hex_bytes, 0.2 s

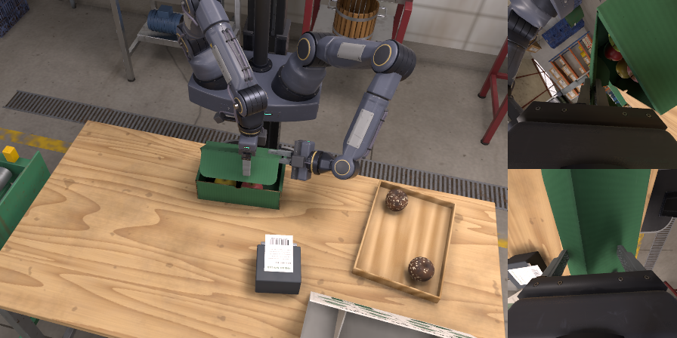R 10 1080 934, 0 100 -2, 15 2 99, 93. L 78 1093 960, -89 23 39, -8 77 -64, 8. Base. Camera 1246, 2 77 64, 100 -2 0

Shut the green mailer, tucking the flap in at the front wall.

7F98898628008008002B080382680481B80A7ABFFF800800800
